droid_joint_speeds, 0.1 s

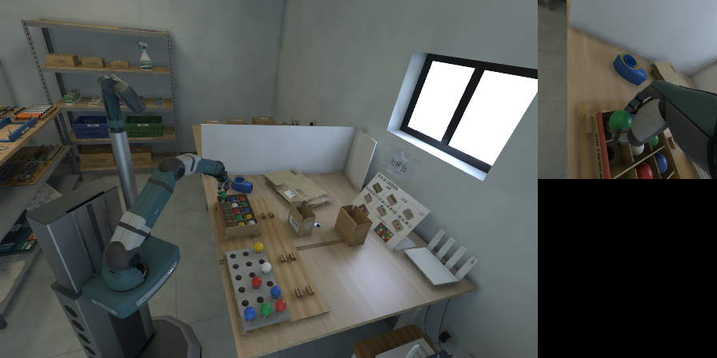R joints -89 46 74 29 6, 50 690 889, -6 -10 -99, 9 99 -11, 25, tips 15 19 124, 16 73 126, 7 45 63. Torso joints 559. Base. Camera 692 -426 1761, -27 82 -51, 93 37 10

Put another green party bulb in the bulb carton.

[0.02, 0.12, -0.02, -0.09, -0.01, 0.90, 0.000, 0.000, 0.000, 0.000, 0.000, 0.000, 0.000, 0.000, 0.000, -0.001, 0.000, 0.000, 0.00]
